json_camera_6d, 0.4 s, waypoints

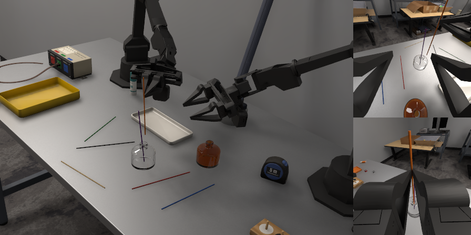R -84 -62 1148, -28 66 -70, -96 -17 23, 2. L 39 -18 1121, -91 41 -3, -27 -52 81, 66. Camera 729, 6 -87 -49
{"right": {"position": [-0.084, -0.062, 1.148], "rotation": [-0.037, -0.736, -0.676, -0.958, -0.167, 0.233], "gripper": 0.002}, "left": {"position": [0.039, -0.018, 1.121], "rotation": [-0.317, -0.750, -0.581, -0.265, -0.518, 0.813], "gripper": 0.066}}

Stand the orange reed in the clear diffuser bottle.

{"right": {"position": [-0.082, -0.049, 1.142], "rotation": [-0.017, -0.735, -0.678, -0.960, -0.177, 0.216], "gripper": 0.000}, "left": {"position": [0.038, -0.018, 1.121], "rotation": [-0.316, -0.750, -0.581, -0.267, -0.518, 0.813], "gripper": 0.066}}
